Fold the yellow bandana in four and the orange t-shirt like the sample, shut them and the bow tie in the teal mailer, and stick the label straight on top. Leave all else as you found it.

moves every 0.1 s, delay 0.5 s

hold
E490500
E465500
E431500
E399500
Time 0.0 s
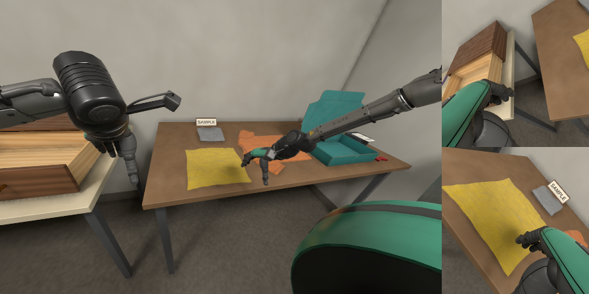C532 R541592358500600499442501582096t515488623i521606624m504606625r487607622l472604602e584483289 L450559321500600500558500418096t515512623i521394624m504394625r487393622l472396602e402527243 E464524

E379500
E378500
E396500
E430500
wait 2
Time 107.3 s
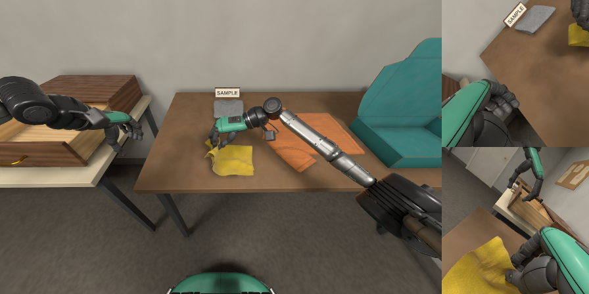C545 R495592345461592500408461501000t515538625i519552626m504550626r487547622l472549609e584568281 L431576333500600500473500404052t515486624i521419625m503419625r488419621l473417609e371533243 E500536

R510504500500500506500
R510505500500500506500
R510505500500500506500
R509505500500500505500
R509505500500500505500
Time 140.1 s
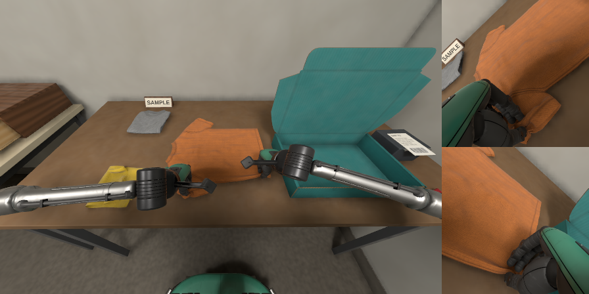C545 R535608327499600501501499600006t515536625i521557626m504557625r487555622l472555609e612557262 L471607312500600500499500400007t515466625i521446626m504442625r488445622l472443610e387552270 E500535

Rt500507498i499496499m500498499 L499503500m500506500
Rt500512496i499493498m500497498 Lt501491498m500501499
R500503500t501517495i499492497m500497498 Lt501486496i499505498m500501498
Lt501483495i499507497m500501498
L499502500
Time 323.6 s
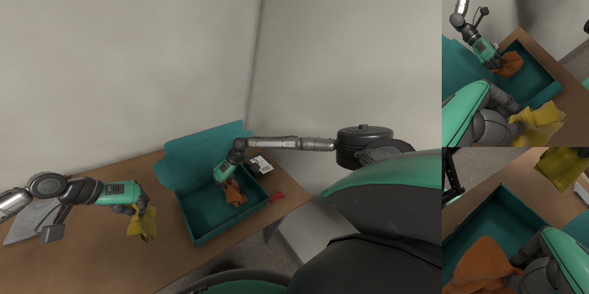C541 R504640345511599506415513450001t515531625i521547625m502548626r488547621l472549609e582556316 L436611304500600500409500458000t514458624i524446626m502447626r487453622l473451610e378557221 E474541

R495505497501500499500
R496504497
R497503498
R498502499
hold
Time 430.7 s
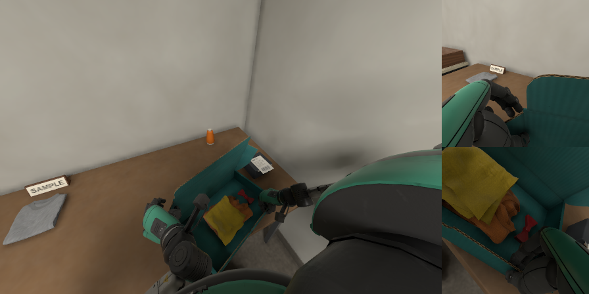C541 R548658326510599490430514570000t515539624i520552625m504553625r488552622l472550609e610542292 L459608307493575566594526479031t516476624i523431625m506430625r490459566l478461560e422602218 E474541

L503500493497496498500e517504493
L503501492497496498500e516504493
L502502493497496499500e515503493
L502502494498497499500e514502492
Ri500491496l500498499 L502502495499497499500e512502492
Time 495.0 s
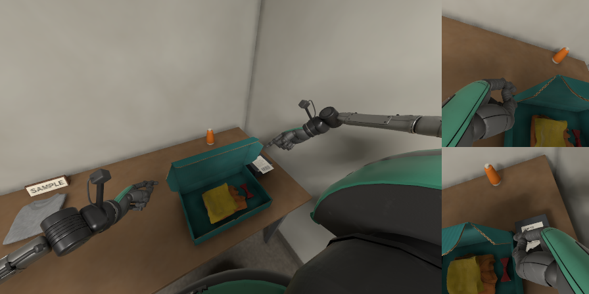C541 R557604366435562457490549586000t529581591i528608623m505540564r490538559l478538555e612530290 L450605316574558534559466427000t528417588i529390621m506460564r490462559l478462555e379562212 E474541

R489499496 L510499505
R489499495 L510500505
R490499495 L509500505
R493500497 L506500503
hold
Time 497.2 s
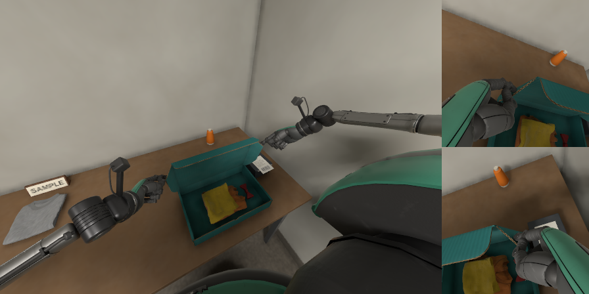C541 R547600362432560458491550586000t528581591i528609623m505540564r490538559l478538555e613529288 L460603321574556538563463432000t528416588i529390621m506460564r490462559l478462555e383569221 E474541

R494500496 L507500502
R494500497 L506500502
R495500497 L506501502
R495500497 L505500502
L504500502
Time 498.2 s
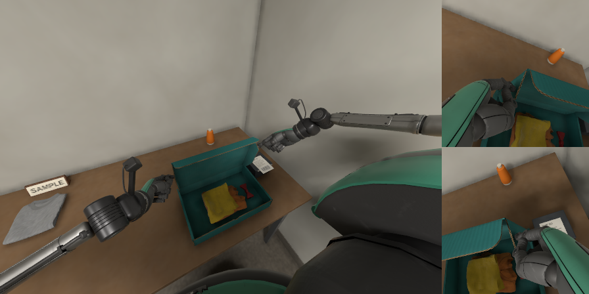C541 R543600358432561458491550586000t528581591i527610623m505540564r490538559l478538555e613527287 L465603321574556538564463432000t528416588i528389620m506460564r490462559l478462555e386571225 E474541

hold
R499502498500499501500 L502501499499502500500
R499503496 L503502498
R499504495 L504503497
R500504495 L505504497500502500500
R501505494499498500500 L505505496
R501505493 L505505495
R501505493 L504505494499501499500
R502505493 L504505494
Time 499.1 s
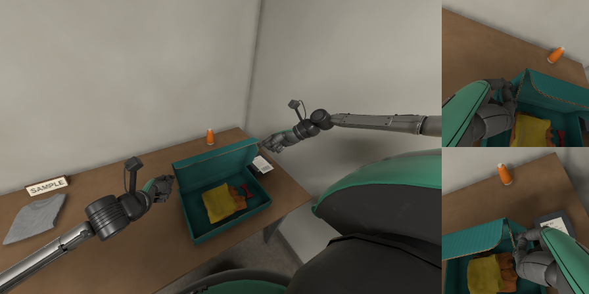C541 R543601358432560458491550586000t528581591i527610622m505540564r490538559l478538555e613527287 L466603321574556537563463432000t528416588i528389620m506460564r490462559l478462555e386571226 E474541

R502505493498499501500 L505505494
R502505492 L505504493
R502505492 L505505493499501499500
R502505492499500500500 L505505494
R502505493 L504505494
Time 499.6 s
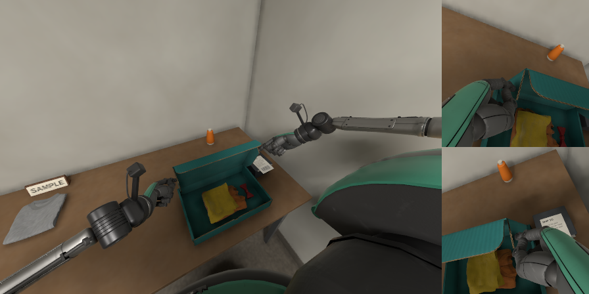C541 R544602355432560458490550586000t528581591i528610623m505540564r490538559l478538555e614526285 L468605318574556537563463432000t528416588i528388620m506460564r490462559l478462555e386572224 E474541

R502505493498499500500 L504506494
R502506493 L504506494
R502506494 L504506494499500499500
R502505494 L504505495
R502505494499500500500 L504505495
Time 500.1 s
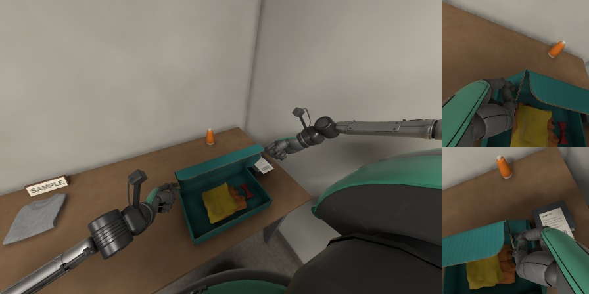C541 R546604351432559457490551586000t528581591i528610623m505540564r490538559l478538555e614524284 L469607315574556537563462432000t528416588i528388620m506460564r490462559l478462555e387574222 E474541

R501504495 L503505496
R500504496499499500500 L503504496
R500503497 L502503498
R500502498499499500500
R499501499
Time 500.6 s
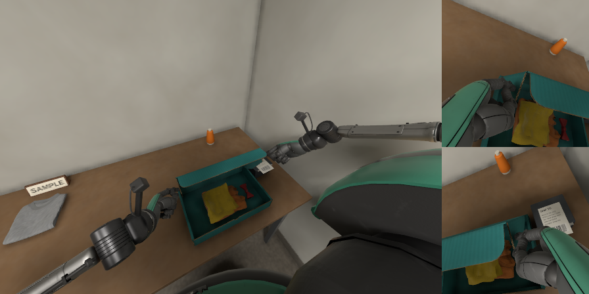C541 R547607348432559456490552585000t528581591i528610622m505540564r490538559l478538555e615523283 L471609312574556537563461433000t528416588i529388620m506460564r490462559l478462555e387575220 E474541

hold
hold
R500502497 L502503499
R501504495499499500500 L503505497
R501506494 L504506495
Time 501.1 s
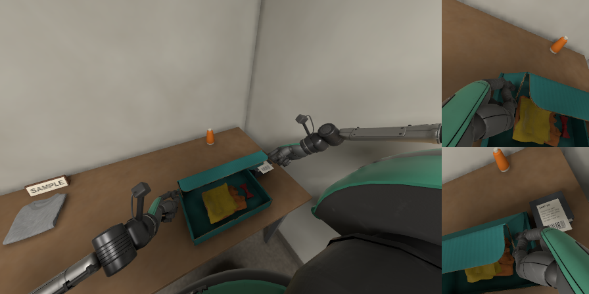C541 R548608346432559456491553585000t528581591i528610622m505540564r490538559l478538555e615523282 L472611310574556537563461433000t528416588i529387620m506460564r490462559l478462555e388576219 E474541

R502507494498499500500 L504507494500501499500
R502507493 L505508494
R502508493498499499500 L505508494499501498500e500500497
R502508492 L505509494e500500498
R502509492 L504509493499500499500
R503510492498500500500 L505510493
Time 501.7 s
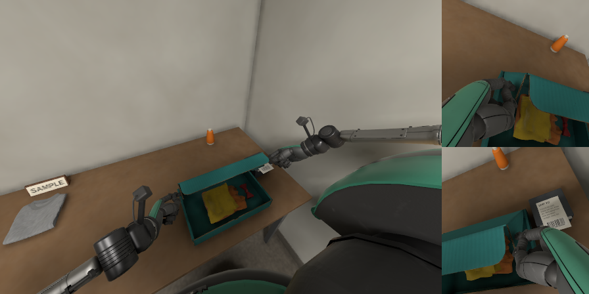C541 R548610345432559456491553584000t528581591i528610622m505540564r490538559l478538555e615522282 L472612309574556537563461433000t528416588i529387620m506460564r490462559l478462555e388576218 E474541

R503510493 L505510493
R503510493 L505511493
R502511493498499500500 L505511493499501499500
R502511492 L505512493
R502511493 L504512494
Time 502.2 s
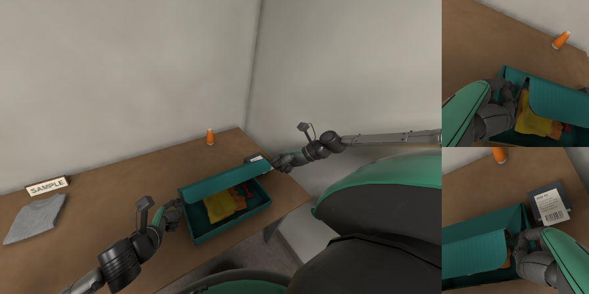C541 R550613341432558455492555583000t528581591i528611622m505540564r490538559l478538555e615522281 L474616305575555537563460433000t528416588i529388620m506460564r490462559l478462555e389577216 E474541

R502512493499500500500 L504512494
R502512493498500500500 L504512494499500499500
R502512494 L504512494
R502512494498499500500 L504513494
R502512494 L504513495
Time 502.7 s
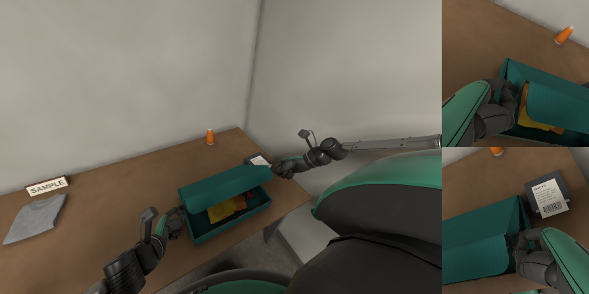C541 R552618338432557454492557582000t528582591i528611622m505540564r490538559l478538555e615523282 L476621301575555537563459434000t528416588i529387620m506460564r490462559l478462555e390580213 E474541

R502512495 L504512495499501499500
R501512495499500500500 L503512495e501501499
R501511496 L503512496e501501500
R500511496498500500500 L502512497
R500511497 L503511497499500499500
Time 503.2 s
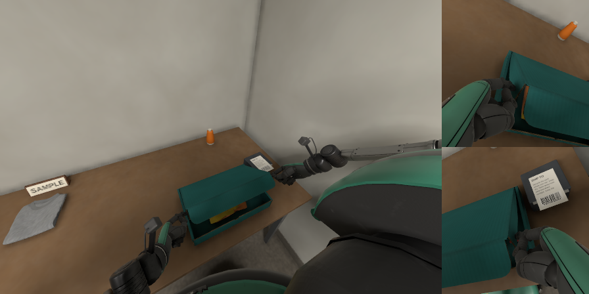C541 R553624335432556453493559581000t528582591i528611622m505540564r490538559l478538555e615525282 L477627298575555537563458434000t528416588i529387620m506460564r490462559l478462555e392582211 E474541

R500510497 L503510497
R500509497499499500500 L502510497
R500509497 L502509498
R500508498 L502508498
R500505499 L502505499
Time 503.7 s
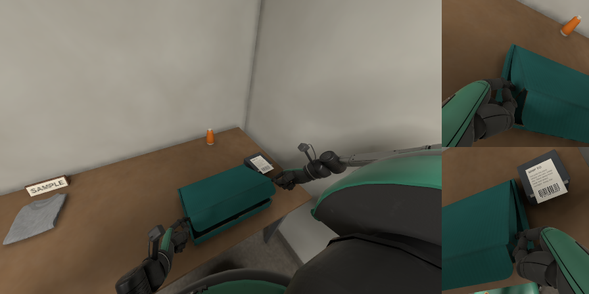C541 R554630333432556453493560580000t528582591i528611622m505540564r490538559l478538555e615527284 L478633296575554537563458435000t528416588i529388620m506460564r490462559l478462555e393583210 E474541

Ri501499500
hold
hold
hold
R499503499 L501503500
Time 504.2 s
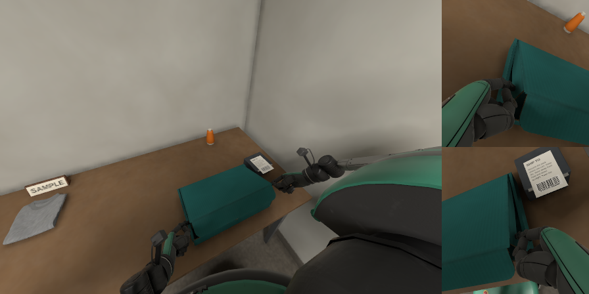C541 R555634332432555452493561579000t528582591i528611622m505540564r490538559l478538555e614529285 L479637295575554537563457435000t528416588i529387620m506460564r490462559l478462555e394584208 E474541

R499505499499500500500 L501505500
R499507498 L502508499
R499508498 L502509499
R499510498 L502510499499500499500
R499510499 L501509499
R499508499499499501500 L501508500
R499506499 L501507500
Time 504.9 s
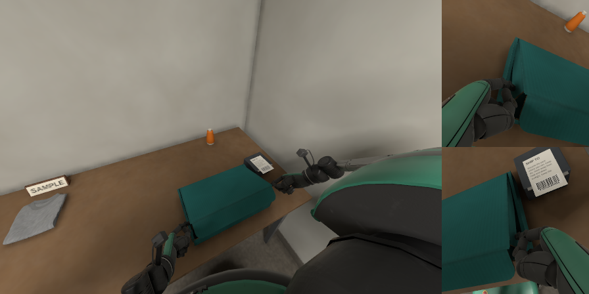C541 R555635332432555452494561579000t528582591i528610622m505540564r490538559l478538555e614530286 L479638295575554537563457435000t528416588i529388620m506460564r490462559l478462555e395585208 E474541

R498504499
L501502500500501499500
hold
hold
R500500500 L500500500
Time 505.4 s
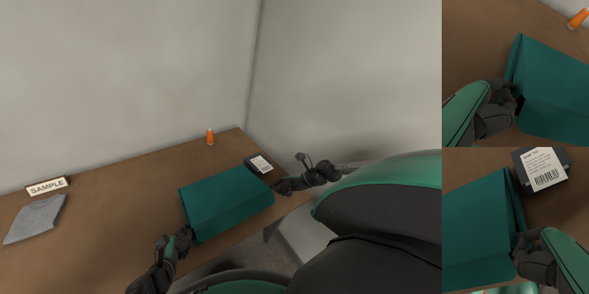C541 R555639331432555452494561579000t528581591i527610622m505540564r490538559l478538555e613533288 L479642295575554537563456436000t528416588i529388620m506460564r490462559l478462555e396586207 E474541

L500500499
R500500501 L499500499
R500500501 L498500499
L498500499
L498500499
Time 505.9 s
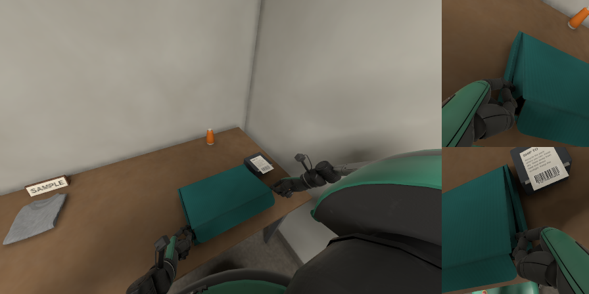C541 R555640331432555452494562578000t528581591i527610622m505540564r490538559l478538555e613533288 L479643295576554537563456436000t528416588i529388620m506460564r490462559l478462555e396587207 E474541

R500500500 L497500498i500502501
L497500498e496496501
L497500498
L497499499
L497499499
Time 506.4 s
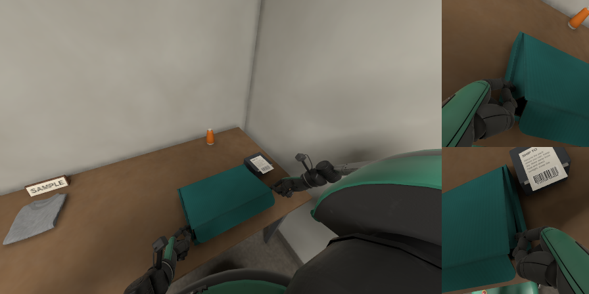C541 R555640331432555451494562578000t528581591i527610623m505540564r490538559l478538555e613534288 L478643294576554537562456436000t528416588i529388620m506460564r490462559l478462555e396586206 E474541

Ri501501499
hold
L499500500
hold
hold
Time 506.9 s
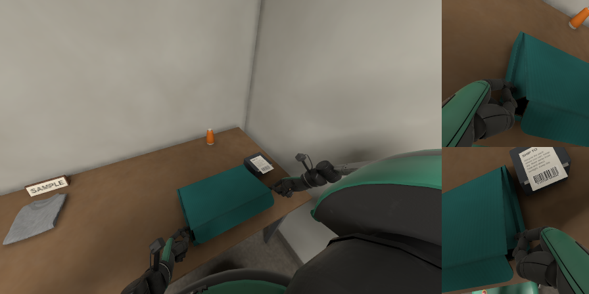C541 R556640331432554451493562578000t528581591i528609623m505540564r490538559l478538555e613534288 L477643293576554537562456436000t528416588i529390621m506460564r490462559l478462555e394585206 E474541

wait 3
L495490498
L491481497
L491477498500502503500
L495480501499504506500
L498481503499506509500
L500482504499508510500
L501483505499509511500e494493518
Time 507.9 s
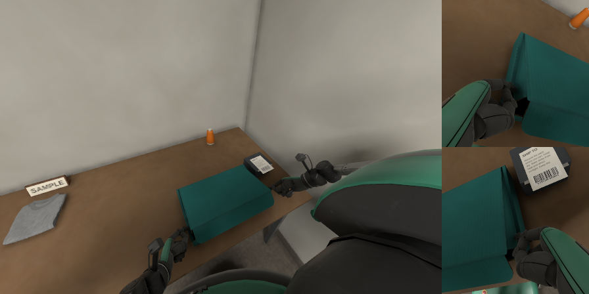C541 R555640331432554451493562578000t528581591i528609623m505540564r490538559l478538555e613534288 L476642293576554536562455436000t528416588i529390621m506460564r490462559l478462555e393583205 E474541

L501483505499509512500e495493520
L501484505499509512500e497495520
L502485506499509512500e499497520
L504488507499509512500e501499522
R500499500 L505490507499509512500
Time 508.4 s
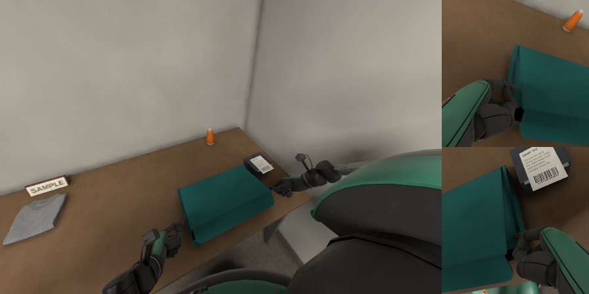C541 R556640331432554451493562578000t528581591i528609623m505540564r490538559l478538555e613534288 L473632293572562530562462431000t528416588i529390621m506460564r490462559l478462555e389579208 E474541

L506493507499508511500
L507494507500507510500
L507496507500506509500
L506497506500506508500
L504499504
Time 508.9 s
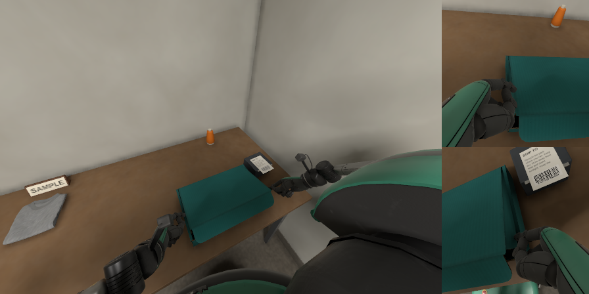C541 R555640331432554451493562578000t528581591i528609623m505540564r490538559l478538555e613534288 L474625295561577519557473422000t528416588i529390621m506460564r490462559l478462555e388576218 E474541

hold
hold
hold
Lt500501502
Lt498512516i498501501m500501512r500501502l501501501
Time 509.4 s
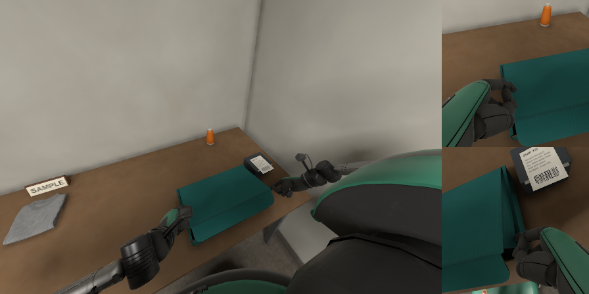C541 R555640331432554451493562578000t528581591i528609623m505540564r490538559l478538555e613534288 L477623298549586511550482415000t528416588i529390621m506460564r490462559l478462555e391577228 E474541

Lt493547537i495505503m499490540r500502526l502504514
Lt489576536i493505503m499459557r497475557l500495540
Lt489579520i494506503m498436547r496437558l495461552
Lt493549503i497501500m499444522r497435536l491431533
Lt497527496i499500500l496443510
Lt498513496m500488499r501485499l496468494
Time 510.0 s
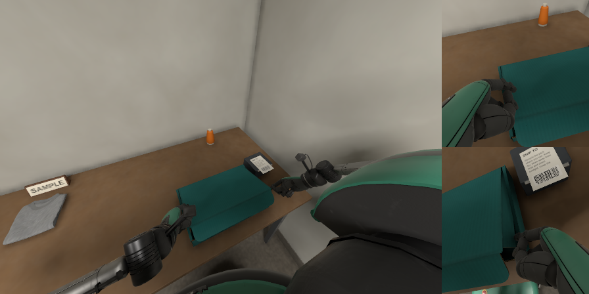C541 R555640331432554451493562578000t528581591i528609623m505540564r490538559l478538555e613534288 L477623299548587511550483415000t528422596i528390622m506462571r490463560l478463556e392577229 E474541

Lr500491499l500489495
Lt499498500i500504501m500502500r500499499l500502502
L502499501500501502500t500490501i500509501m500510500r500507499
L505499503500502504500t500488501m500512500r500511500
L509500504501504505500t500495500i500506500m500505500r500504500l500504502
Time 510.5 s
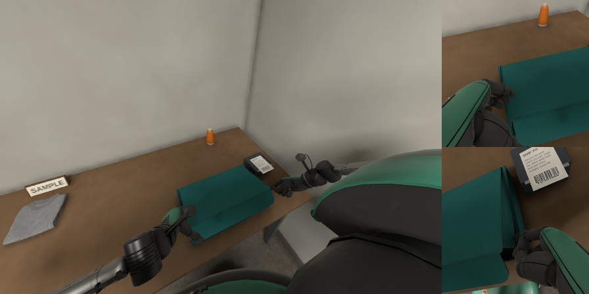C541 R555640331432554451493562578000t528581591i528609623m505540564r490538559l478538555e613534288 L477623299548587511550483415095t516506625i521395624m504397625r487401623l472404606e392577229 E474541

L511500505501505506500t500497500i500505500m500505500r500504500l500502501
L512500506501506507500t500494500i500505500r500502500
L513500507501506508500t500498500i500502500m500501500r500501500e512501522
L514501507502506509500i500501500m500501500r500501500e513500523
L515501507502507509500
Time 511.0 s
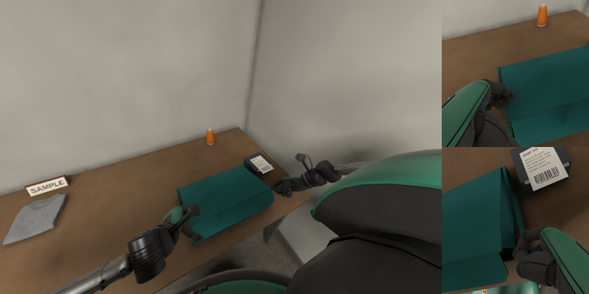C541 R555640331432554451493562578000t528581591i528609623m505540564r490538559l478538555e613534288 L478623299546588510549485414082t515501624i521403625m504404625r487405622l472404606e393578231 E474541

L515502508502508510500
L516502508501508510500
L515503508501507510500
L516503508502507510500
L515504508502508510500
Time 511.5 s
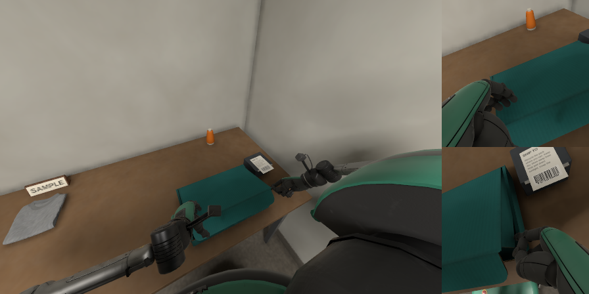C541 R555640331432554451493562578000t528581591i528609623m505540564r490538559l478538555e613534288 L484623302534594508541493409075t515498624i521408625m504407625r487407622l472406607e398579240 E474541

L514505508502508510500
L512509508503507509500
L511513508503506509500e516499513
L509516509503505508500e515499511
L508518509503505507500e514500509
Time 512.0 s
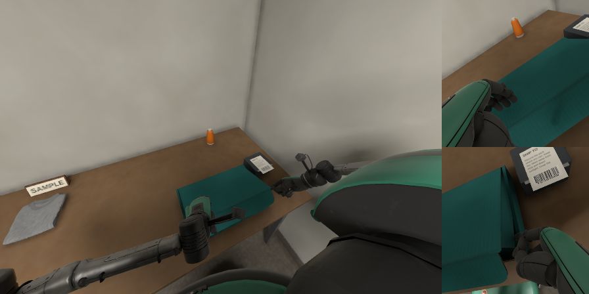C541 R555640331432554451493562578000t528581591i528609623m505540564r490538559l478538555e613534288 L492625306518598508528502404075t515498624i521408625m504408625r487407622l472406607e407579250 E474541

L506518507503504506500
L505515506502503505500
L503510504501502503500
hold
hold
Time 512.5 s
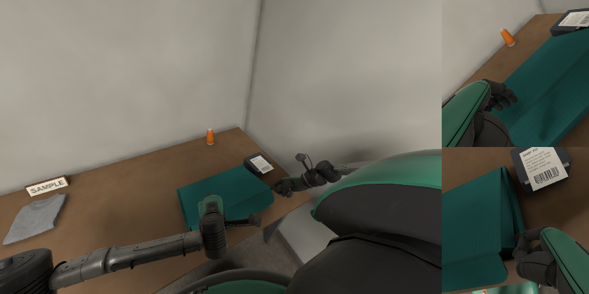C541 R555640331432554451493562578000t528581591i528609623m505540564r490538559l478538555e613534288 L497632311503599511516510402075t515498624i521408625m504408625r487407622l472406607e416579258 E474541

hold
hold
R505492504
R510484507
R508478508502498497500
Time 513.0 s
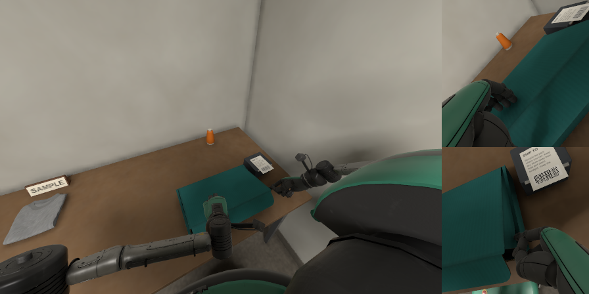C541 R555640331432554451493562578000t528581591i528609623m505540564r490538559l478538555e613534288 L499637313498599514512514402076t515499624i521408625m504408625r487407622l472406607e420580259 E474541

R501476508503495495500
R495473510504492493500 Li501499501
R492471513505491493500
R491471516506491492500
R490473518505492493500
R490477519504493494500
R490481517503494495500
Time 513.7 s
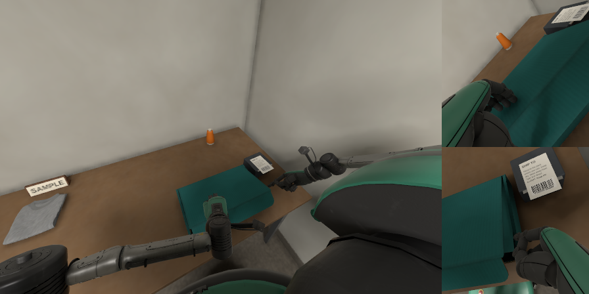C541 R558633334435558450493560580000t528581591i528609623m505540564r490538559l478538555e614529286 L498637313498599514512514402076t515499624i521408625m504408625r487407622l472406607e420580259 E474541

R494488511502496497500 Li500500499
R498495504501498499500
Li500500499
R500500500
Ri501504498
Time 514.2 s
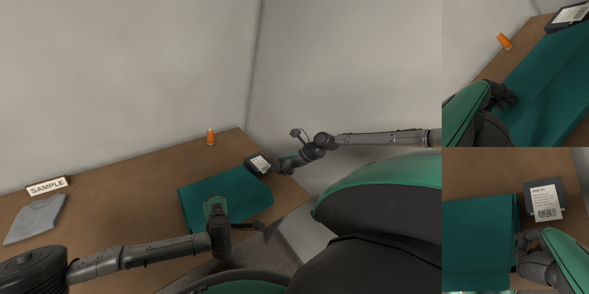C541 R554620342451570448488554583000t528581591i528609623m505540564r490538559l478538555e614525285 L499637313498599514512514402076t515499624i521407626m504408625r487407622l472406607e420580259 E474541

Rt500497505i500503499m500499504r500499501 Li500501500
Rt495473526i497499500m500500523r500495511l501498503
Rt493439536i496496502m499526553r499509546l501497526
Rt489423528i494495502m499559555r497546562l498520550
Rt491433509m499558536r498565550l493559546
Rt493457497m500539510r498561519l492564524 Li500501501
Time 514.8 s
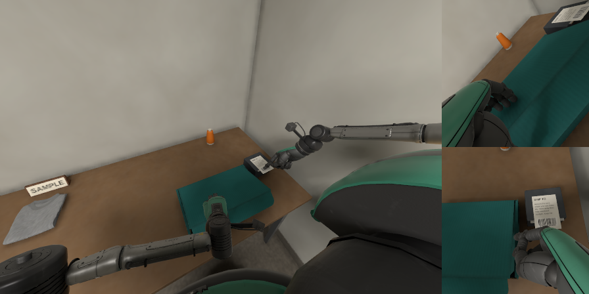C541 R553617345455572447487553584000t528581591i528609623m505540564r490538559l478538555e614526286 L498637313498599513512514402076t515499624i521407625m504408625r487407622l472406607e420580259 E474541

Rm500520500r500532500l497548498
Rr500514497l500518494
Lt501499500
R498499500
R493499502500498499500l500501500
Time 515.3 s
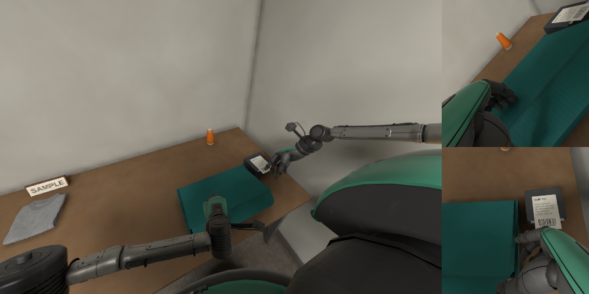C541 R553617345455572447487553584073t518508628i522606624m504586625r488572622l476555605e614526286 L498637313498599513512514402076t515499624i521408625m504408625r487407622l472406607e420580259 E474541

R488500505501497497500r500501500 Lt500500501
R484500508501496496500l500502499 Lt499500500
R481500508501496496500
R478499509501495496500 Li499500500
R476499509501494495500 Lt500494500i500503500m500502500
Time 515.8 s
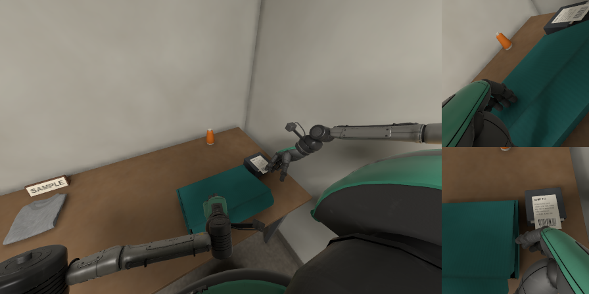C541 R553617345455572447487553584096t515488623i521606624m504606625r488606621l472602603e614526286 L498637313498599513512514402076t515499624i521408626m504408625r487407622l472406607e420580259 E474541

R474500510502494495500 Lt500491501i500504500
R473501510502493494500 Lt500494501
R470501510502493494500 Lt500497500i500502500m500501500
R469501509502492494500 Lt500499500
R468502509502492494500 Lt500500499i500501500
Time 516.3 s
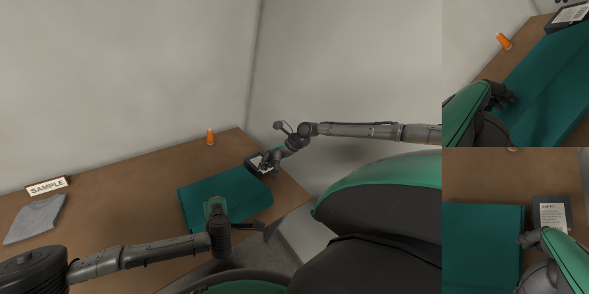C541 R545617348463575445484553583096t515488623i521606624m504606625r488607621l473603603e612532291 L498637313498599513512514402076t515499624i521408626m504408625r487407622l472406607e420580259 E474541

R467502509502492493500 Lt500501500m500499500
R465502508502492493500
R465502507502491493500
R465503505502491493500 Lt500501500i500501500
R465503505502492493500
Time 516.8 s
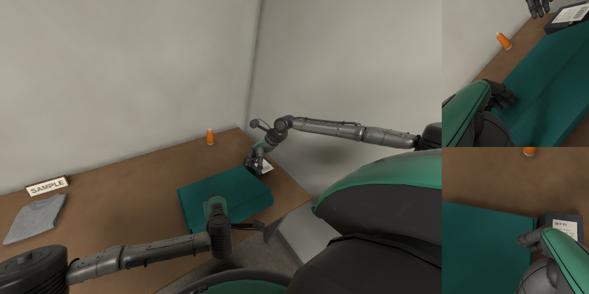C541 R532617353478580444479552583096t515488623i521606624m504606625r488607621l473603603e605544300 L498637313498599513512514402072t515495625i521408625m504409625r487407622l472406607e420580259 E474541

R463504504502493494500e465510519
R461506503502494495500 Li500500501
R459508502502495496500
R458510501501495497500
R459511501502495497500 Li500501499
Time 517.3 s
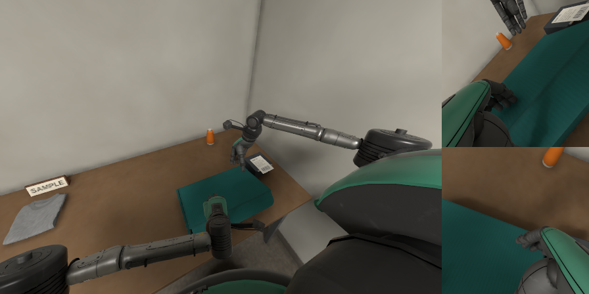C541 R515619358496583444473553580096t515488623i521606624m504606625r488607621l473603603e590555311 L498637313498599513512514402073t515497625i521408625m504408625r487407622l472406607e420580259 E474541

R461513500502496497500
R464515500502496497500 Li500501500
R468516499502496497500
R474516498502495497500
R479515497502496497500
